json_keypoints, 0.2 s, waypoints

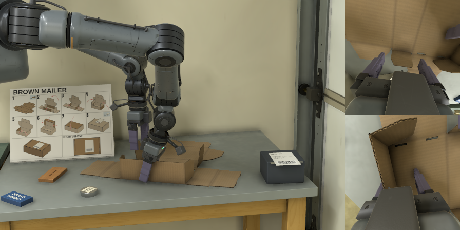R 442 -186 837, -13 30 -95, 87 48 4, 60. L 537 -34 889, 0 0 -100, -88 -48 0, 94. Base. Camera -609 -1456 1471, 65 71 -26, 73 -68 -3
{"right": {"points": [457.0, -221.5, 950.6, 406.7, -205.0, 835.6, 477.0, -166.0, 838.6]}, "left": {"points": [537.5, -33.1, 1009.3, 487.4, -61.0, 889.5, 587.0, -6.1, 889.1]}, "base": [0.0, 0.0, 0.000]}

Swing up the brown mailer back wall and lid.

{"right": {"points": [453.8, -219.2, 938.5, 400.1, -204.1, 825.0, 470.1, -165.2, 825.2]}, "left": {"points": [533.0, -33.0, 979.3, 483.3, -60.6, 859.3, 582.8, -5.6, 859.3]}, "base": [0.1, 0.0, 0.000]}
